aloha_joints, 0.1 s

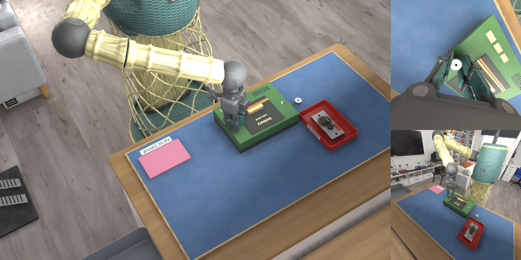R joints 112 32 59 100 -74 -69 -149, 754 -99 102, -1 -1 -100, -48 88 0, 21. Torso joints 678. Camera 1656 -652 1429, -56 25 -79, 51 85 -9
[1.956, 0.558, 1.022, 1.753, -1.289, -1.204, -2.593, 0.19, 0.678]

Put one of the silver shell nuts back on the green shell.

[1.981, 0.543, 0.982, 1.750, -1.260, -1.173, -2.169, 0.13, 0.676]
